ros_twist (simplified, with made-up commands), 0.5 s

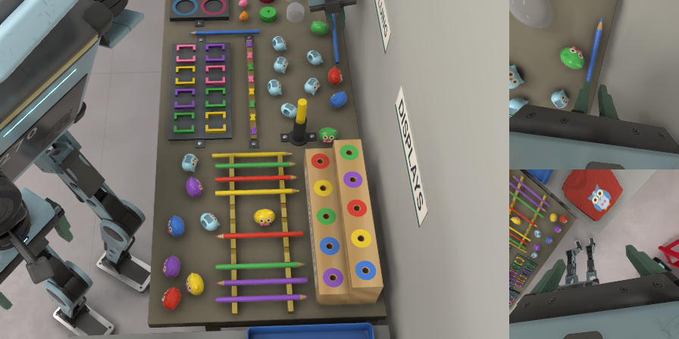R 370 -224 397, 0 0 -100, 0 -100 0, 110. L 355 721 68, 20 13 -97, 80 54 24, 17. Camera 810 -339 1206, -29 44 -85, 83 56 0

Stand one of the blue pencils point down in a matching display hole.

right_twist: {linear: {x: 0.000, y: 0.000, z: 0.000}, angular: {x: 0.00, y: 0.00, z: 0.00}}
right_gripper: {position: 0.110}
left_twist: {linear: {x: -0.003, y: 0.004, z: -0.065}, angular: {x: 0.00, y: 0.00, z: -0.01}}
left_gripper: {position: 0.017}
